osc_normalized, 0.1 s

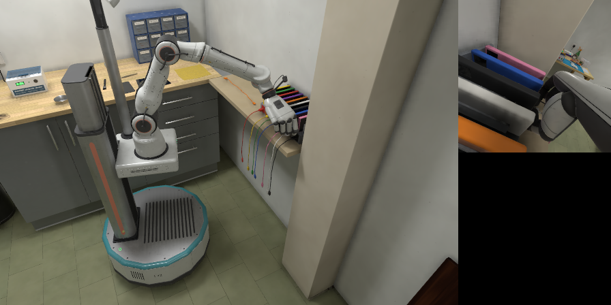R 711 -171 927, 23 0 -97, 26 -96 6, 0, tips 24 52 155, 25 83 158, 9 64 89, -15 61 79, -31 59 72. Base. Camera 241 -1273 1728, 13 78 -61, 98 -18 -1

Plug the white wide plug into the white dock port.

[0.000, 0.000, 0.000, 0.000, 0.000, 0.000, 1.00, 0.000, 0.000, 0.000, 0.000, 0.000, 0.000, 0.000, 0.000, 0.000, 0.000, 0.000, 0.000, 0.000, 0.000, 0.000, 0.000, 0.000, 0.000]
